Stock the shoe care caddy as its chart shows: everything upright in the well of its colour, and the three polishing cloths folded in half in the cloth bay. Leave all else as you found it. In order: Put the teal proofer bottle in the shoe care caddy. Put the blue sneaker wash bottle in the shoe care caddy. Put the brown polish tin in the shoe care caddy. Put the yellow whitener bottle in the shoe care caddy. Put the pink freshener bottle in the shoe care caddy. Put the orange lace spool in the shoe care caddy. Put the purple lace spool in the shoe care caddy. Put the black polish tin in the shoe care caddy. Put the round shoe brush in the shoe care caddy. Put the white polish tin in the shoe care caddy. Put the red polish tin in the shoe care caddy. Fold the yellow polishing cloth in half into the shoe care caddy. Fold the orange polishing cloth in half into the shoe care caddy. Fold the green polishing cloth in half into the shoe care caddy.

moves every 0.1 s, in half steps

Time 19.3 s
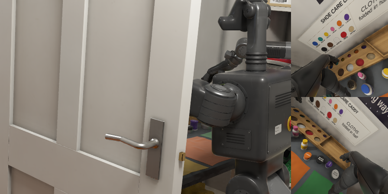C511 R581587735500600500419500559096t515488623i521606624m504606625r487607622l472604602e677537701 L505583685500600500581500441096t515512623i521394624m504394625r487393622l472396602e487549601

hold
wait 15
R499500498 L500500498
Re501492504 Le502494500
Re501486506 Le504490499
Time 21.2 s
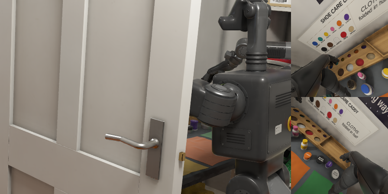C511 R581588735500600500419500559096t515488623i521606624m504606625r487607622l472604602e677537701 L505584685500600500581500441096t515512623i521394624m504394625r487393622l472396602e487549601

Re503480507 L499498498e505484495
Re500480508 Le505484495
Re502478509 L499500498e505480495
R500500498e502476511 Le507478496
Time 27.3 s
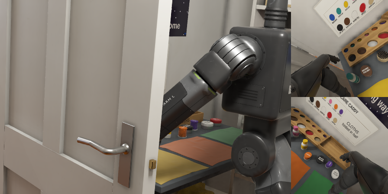C511 R581587735500600500419500559096t515488623i521606624m504606625r487607622l472604602e676518708 L473594638500600500575500433096t515512623i524395624m506394625r490460566l479461560e505592560

Le517512516
Le534524532
Le545530545
Le544528547
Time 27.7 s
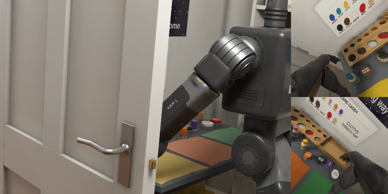C511 R581587735500600500419500559096t515488623i521606624m504606625r487607622l472604602e676518708 L473594638500600500575500433096t515512623i524395624m506394625r490460566l479461560e511596564

Le535520537
hold
hold
hold
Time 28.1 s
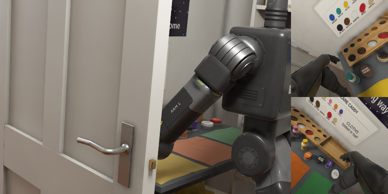C511 R581587735500600500419500559096t515488623i521606624m504606625r487607622l472604602e676518708 L473594638500600500575500433096t515512623i524395624m506394625r490460566l479461560e515598569

hold
hold
L500506500t500497501i500506501m500503500
L500514500t500491501i500512501m500509500e495500485
L499526498t500488501i500514501m500512500e492500471
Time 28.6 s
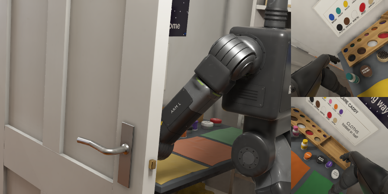C511 R581587735500600500419500559096t515488623i521606624m504606625r487607622l472604602e676518708 L473595638500600500575500433095t515509624i524401625m506397625r490460566l479461560e515598568

L497532495t500489500i500512500m500512500e499504469
L499544496t500489500i500511500m500512500e512512474
L500552498t500489500i500504500m500512500
L500558498t500493500i500504500m500505500
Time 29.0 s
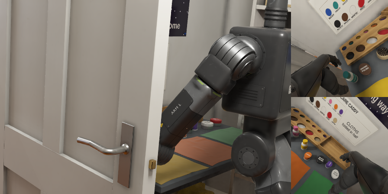C511 R581587735500600500419500559096t515488623i521606624m504606625r487607622l472604602e676518708 L473603638500600500575500433066t515495624i524415626m506413625r490460566l479461560e516600563

L499556498t500495500i500502500m500504500
L499548498t500493500i500505500m500503500r500500499l500499499
L499540498t500498500i500501500m500502500r500499500
L500532498t500492500i500504500m500504500r500500499
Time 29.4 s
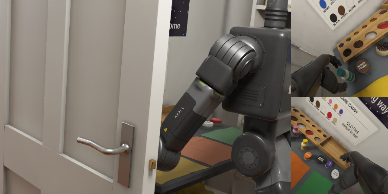C511 R581587735500600500419500559096t515488623i521606624m504606625r487607622l472604602e676518708 L473613638500600500575500433055t515487624i524418626m506417625r490460565l478461559e520603559

L500522500t500502500i500499500m501500500r500500501
L498510500l500500501
Lm500498500
L499500498
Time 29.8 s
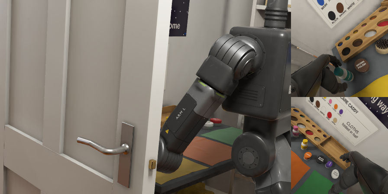C511 R581587735500600500419500559096t515488623i521606624m504606625r487607622l472604602e676518708 L473616638500600500575500433057t515489624i524417626m506417625r490460566l478461560e521603558

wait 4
L499498498
L497496497
hold
hold
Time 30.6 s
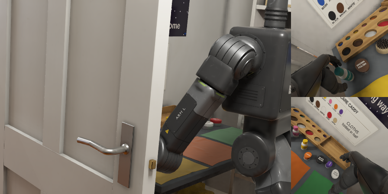C511 R581587735500600500419500559096t515488623i521606624m504606625r487607622l472604602e676518708 L473616638500600500575500433057t515489624i524417626m506417625r490460566l478461560e521603558

hold
L500504498t500497500i500503500m500503500
L500508500t500494500i500505500m500505500
L500512500m500505500
L498510500t500495500i500505500m500505500
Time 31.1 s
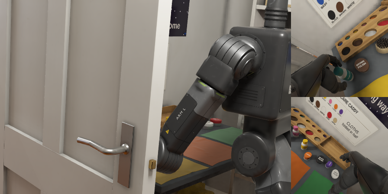C511 R581587735500600500419500559096t515488623i521606624m504606625r487607622l472604602e676518708 L473617638500600500575500433049t515485624i524421626m506421625r490460566l478461560e521604558

Lt500496500i500506500m500505500
L499502498t500496500m500505500
Lt500496500i500506500m500505500
Lt500496500i500506500m500505500
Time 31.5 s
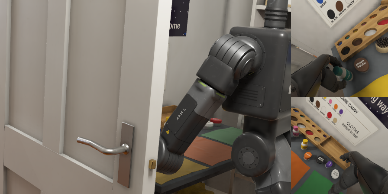C511 R581587735500600500419500559096t515488623i521606624m504606625r487607622l472604602e676518708 L473618638500600500575500433038t515480624i524428626m506427625r490460566l478461560e522604558

Lt500496500i500506500m500505500
Lt500496500i500506500m500505500
Lt500501500i500501500m500505500
Lm500505500
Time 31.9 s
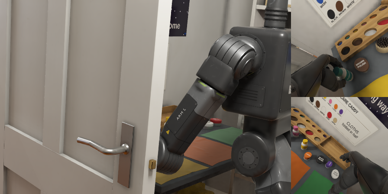C511 R581587735500600500419500559096t515488623i521606624m504606625r487607622l472604602e676518708 L473618638500600500575500433031t515478625i524431626m506433625r490460566l478461560e522604558

Lm500505500
Lm500505500
Lt500498500i500502500m500501500
Lt500492499i499505499m500502499r500500499l501500499
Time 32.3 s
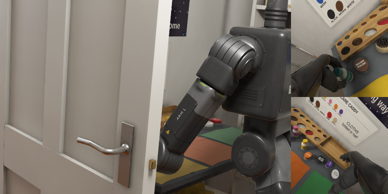C511 R581587735500600500419500559096t515488623i521606624m504606625r487607622l472604602e676518708 L473618638500600500575500433031t515480625i524432626m506437626r490460566l478461560e522604558

Lt500489498i499506498m500502498r500500497l501500497
Lt500489498i499506498m500504498
Lt501487497i499507498m500505498r500500497
L498492500r500500497l501500498
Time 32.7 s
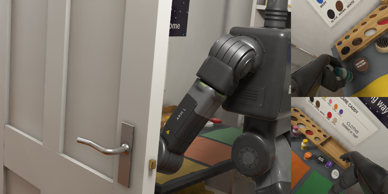C511 R581587735500600500419500559096t515488623i521606624m504606625r487607622l472604602e676518708 L473618638500600500575500433028t515478624i524432625m506437625r490460563l479460557e522604558

L498486500t502487497i499508498m500506498r500500497l501500498
L498474500i499509498r500500497l500500498
L500466500t502487497r500500497l500500498
L497454503t501486497l500500498
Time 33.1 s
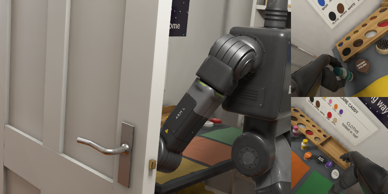C511 R581587735500600500419500559096t515488623i521606624m504606625r487607622l472604602e676518708 L473614638500600500575500433027t515477624i524433625m506438625r490460560l479460555e520603559

L496450509t501484497i499510498m500506498r500499497l500499498
L487454530500502500500t501482496m500507497l500499498
L479470553499506498500l500499498
L471484573499508498500t502483496i498511497r499499499e457460552
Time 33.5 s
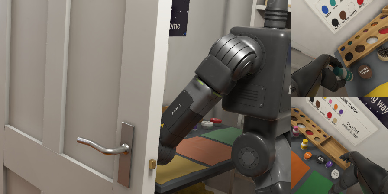C511 R581587735500600500419500559096t515488623i521606624m504606625r487607622l472604602e676518708 L471606643500600500574500432027t515477624i525433626m506438625r491459557l479459552e516599566

L467494579499508498500l500499499e454454549
L465498580500508500500e451448544
L467500581500508498500r500499499e453444544
L467498581500506498500e456440547
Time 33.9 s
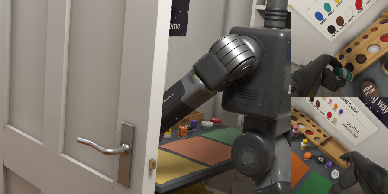C511 R581587735500600500419500559096t515488623i521606624m504606625r487607622l472604602e676518708 L465606659502600498570498428027t515477624i525433626m506438625r490459557l478458551e507589575

L466498583500506498500e470442559
L467498581500506500500
L469498581500508500500
L469498579500508500500
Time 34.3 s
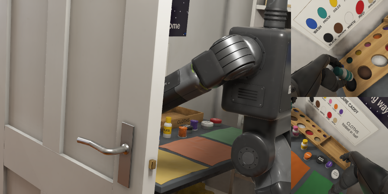C511 R581587735500600500419500559096t515488623i521606624m504606625r487607622l472604602e676518708 L459606675503600497566496425027t515477624i525433626m506438625r490458556l478458551e502578589

L470498575502508500500
L474500566502506500500
L479504557502506500500
L484510541t503483496r500499499e507440549
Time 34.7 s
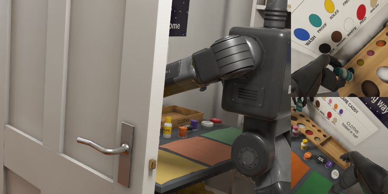C511 R581587735500600500419500559096t515488623i521606624m504606625r487607622l472604602e676518708 L454606689503600496563495422027t515477624i525433626m506438625r490458556l478458551e504565603

L487518528502502500500e505448538
L491520512e505466524
L497518503e503486513
L500508500e501496504
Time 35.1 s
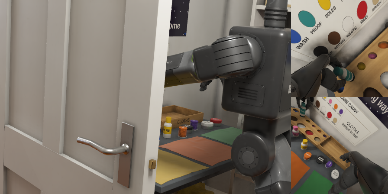C511 R581587735500600500419500559096t515488623i521606624m504606625r487607622l472604602e676518708 L452610693503600497562495422027t516477624i525433626m506438625r490457556l478458551e505558608

L500502498
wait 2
L501498496
hold
L499500494502500499500
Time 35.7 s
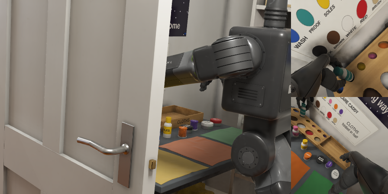C511 R581587735500600500419500559096t515488623i521606624m504606625r487607622l472604602e676518708 L452611693503600497562496422027t516477624i525433626m506438625r490457556l478458551e505558608

L500504492504500499500
L500506492504500499500
L501506494e492502492
L500504498m499506498
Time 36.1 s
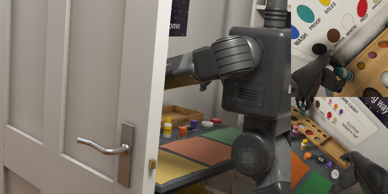C511 R581587735500600500419500559096t515488623i521606624m504606625r487607622l472604602e676518708 L452612692504600499562497422027t516477624i525433626m506438625r490457556l478458551e504560606

L500506498
L500506498
L501508496
L501508496e498494501
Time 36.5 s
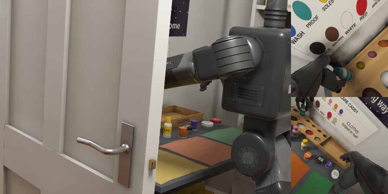C511 R581587735500600500419500559096t515488623i521606624m504606625r487607622l472604602e676518708 L452614693504600499562497422026t516477624i524433626m506439625r490457556l478458551e504560606

L501510496e496494501
hold
hold
hold
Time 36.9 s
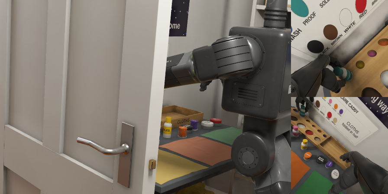C511 R581587735500600500419500559096t515488623i521606624m504606625r487607622l472604602e676518708 L452616692504600499562497422026t516477624i524433626m506439625r490457556l478458551e503559606

hold
hold
hold
L503496497m500504499
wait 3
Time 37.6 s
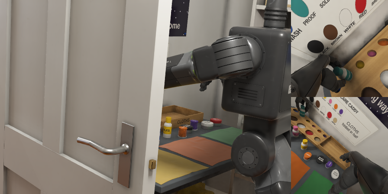C511 R581587735500600500419500559096t515488623i521606624m504606625r487607622l472604602e676518708 L452616692504600499562497422026t516477624i524433626m506439625r490457556l478458551e503559605

Lt501486497i498509497m500504498
L500498498t500495499i499504499m500501499
Lt500501500i500499500m500499500
Lt500501500
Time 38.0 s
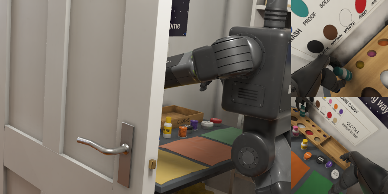C511 R581587735500600500419500559096t515488623i521606624m504606625r487607622l472604602e676518708 L452616692504600499562497421029t516478624i524431626m506438625r490457556l478458551e503559605

Lt500502500i500498500m500498500
Lt500502500i500498500m500497500
L501498496t500505500i500494500m500493500r500500501l500500501
Lt500509500i500490500m500485500r500501504l501502503
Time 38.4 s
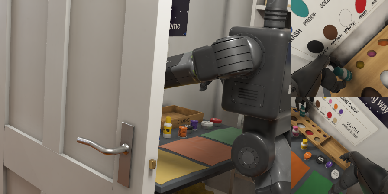C511 R581587735500600500419500559096t515488623i521606624m504606625r487607622l472604602e676518708 L452616692504600499562497421037t515482624i524427626m506433625r490457556l478458551e503559605

Lt500507500m500486500r500503505l501502505
Lt500503500m501490500r500502506l500501503
Lt500499500r500501503l500501502
Lr500500502l500500502
Lr500500502
hold
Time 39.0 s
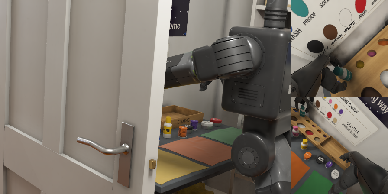C511 R581587735500600500419500559096t515488623i521606624m504606625r487607622l472604602e676518708 L452616692504600499562497422050t515486624i524420626m506421625r490460563l478460557e503560605

Li499501499r500500502l500500502
Lr500500502
Lr500500502
Ll501500501
L500494498t500503500i500496500m500497500
L500486498
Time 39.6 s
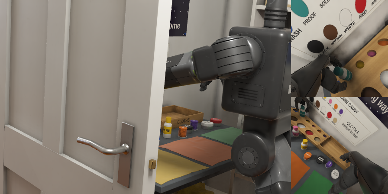C511 R581587735500600500419500559096t515488623i521606624m504606625r487607622l472604602e676518708 L452615692504600499562497422052t515487624i523419625m507419625r490460566l479460559e503559605

L500472498
L499460496e484482490
L501446496
L499428498m500497500
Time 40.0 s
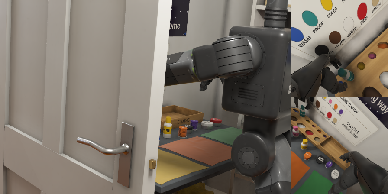C511 R581587735500600500419500559096t515488623i521606624m504606625r487607622l472604602e676518708 L452608692504600499562497422055t515488624i523417625m507420625r490460566l479460559e500557603

L511426498500504500500
L536436494500510500500m500497500
L564454488500518500500
L586476483500524500500
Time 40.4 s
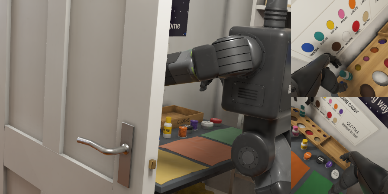C511 R581588735500600500419500559096t515488623i521606624m504606625r487607622l472604602e676518708 L460597691503600499555497417057t515489624i523417625m507417625r490460566l479460559e496557598

L594490483500528500500m500501500
L598498484502530500500e490530463
L600498484502530500500
L598498484500530500500
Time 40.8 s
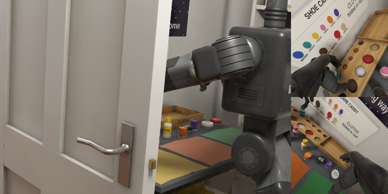C511 R581587735500600500419500559096t515488623i521606624m504606625r487607622l472604602e676518708 L479597688502600500538499408056t515489624i523417625m507418625r490460566l479460559e494563590

L600498484500530500500
L598500484500528500500
L601500482500528500500
L596498483500528500500
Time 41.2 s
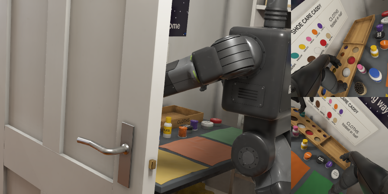C511 R581587735500600500419500559096t515488623i521606624m504606625r487607622l472604602e676518708 L498597686501600499520499402056t515489624i523417625m507418625r490460566l479460559e495568586

L598496484500530500500
L598500484500530500500
L588514486500526500500
L571538488500522500500
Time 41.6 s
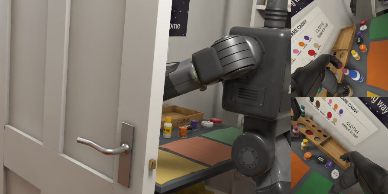C511 R581587735500600500419500559096t515488623i521606624m504606625r487607622l472604602e676518708 L516598683500600500502500400056t515489624i523417625m507418625r490460566l479460559e496571586

L547562492500514500500
L524574495e515532487
L507572497e513526487
L499562498
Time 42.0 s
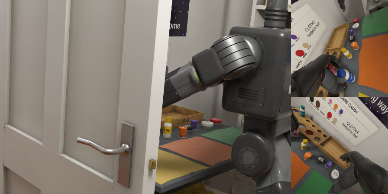C511 R581587735500600500419500559096t515488623i521606624m504606625r487607622l472604602e676518708 L521612682500600499497499400056t515489624i523417625m507418625r490460566l479460559e499577584

L499548498
L499534498
L499518498
L499508498
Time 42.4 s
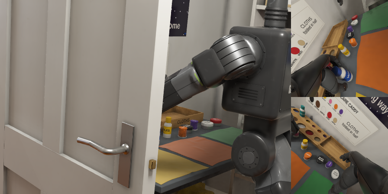C511 R581587735500600500419500559096t515488623i521606624m504606625r487607622l472604602e676518708 L520618682500600499497499400056t515489624i523417625m507418625r490460566l479460559e501580583

hold
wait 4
L498498500
hold
hold
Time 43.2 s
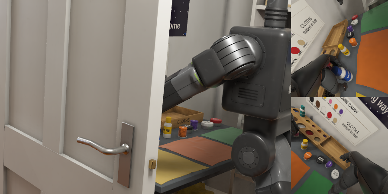C511 R581587735500600500419500559096t515488623i521606624m504606625r487607622l472604602e676518708 L520618682500600499498499400056t515489624i523417625m507418625r490460566l479460559e501580583

hold
Lt500495500i500505500m500505500
hold
Li500505500m500505500
Lt500496500i500504500m500505500
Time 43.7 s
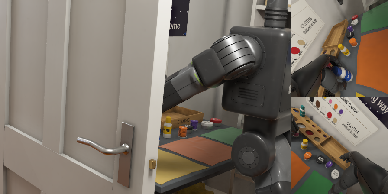C511 R581587735500600500419500559096t515488623i521606624m504606625r487607622l472604602e676518708 L520618683500600499497499400047t515484624i523422625m507422625r490460566l479460559e501580583

Lt500496500i500504500m500505500
Li500504500m500505500
Lt500496500i500504500m500505500
Lt499496500i500504500m500505500
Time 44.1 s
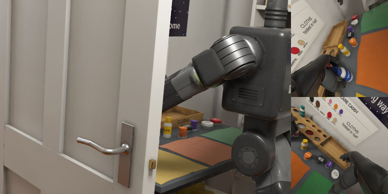C511 R581587735500600500419500559096t515488623i521606624m504606625r487607622l472604602e676518708 L520618683500600500497500400038t516481624i523427625m507428625r490460566l479460559e501580583

Lt499496500i500504500m500505500
Lt499500500i500499500m500501500
Lt501493499i500501500m500502499
Lt501487497i499504499m500505498r500500497l500500498
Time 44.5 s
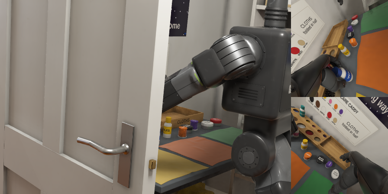C511 R581587735500600500419500559096t515488623i521606624m504606625r487607622l472604602e676518708 L520618683500600500497500400036t515480625i524428625m507430626r490460566l479460559e501580583

Lt502482496i499508499m499508497
Lm499509497r500500497l500500497
Lt501484496i499509498m499510497r500500497
Lm500510497r500500497l501499498
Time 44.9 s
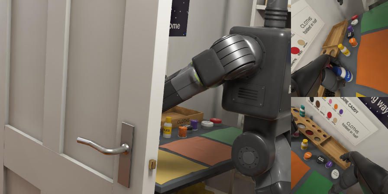C511 R581587735500600500419500559096t515488623i521606624m504606625r487607622l472604602e676518708 L520618683500600499497499400033t516477624i523428625m506430625r490460562l479460556e501580583

Lr500500497l501499498
Lr500500497l500499498
hold
Lt501483496r500499497l500500498
L500492498
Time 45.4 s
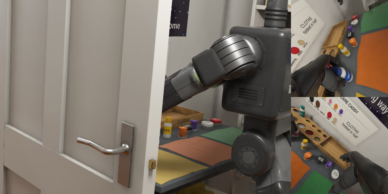C511 R581587735500600500419500559096t515488623i521606624m504606625r487607622l472604602e676518708 L520618683500600499497499400033t515477624i523429625m506431625r491459558l479459553e501580583

L500486498l500499498
L500474498
L499466498m500508497r499499499
L498454500
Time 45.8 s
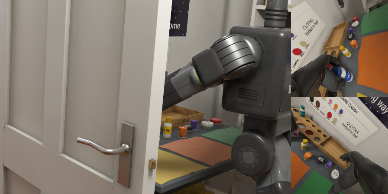C511 R581587735500600500419500559096t515488623i521606624m504606625r487607622l472604602e676518708 L520614682500600499498499400033t515477624i523429625m506431625r490459557l478458552e500579583

L498446500
L500436498r500498499l500500499
L495432497
L474436498500494500500
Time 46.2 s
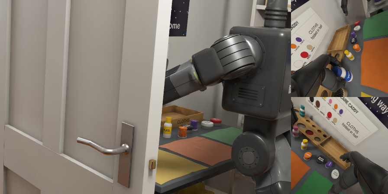C511 R581587735500600500419500559096t515488623i521606624m504606625r487607622l472604602e676518708 L519602682500600500498500400033t515477624i523429625m506431625r490457556l478458551e498575585

L448450496500486498500
L426472493500478498500
L417486493500476500500
L415494495500474500500
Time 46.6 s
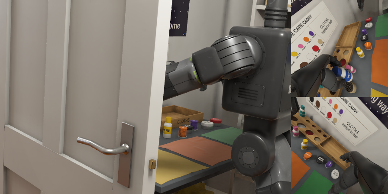C511 R581587735500600500419500559096t515488623i521606624m504606625r487607622l472604602e676518708 L506597682500600500512500401033t515477624i523429625m506431625r490457556l478458551e495571584

L413496494500474500500
L413498494500474500500
L413496494500474500500
L413496494500474500500
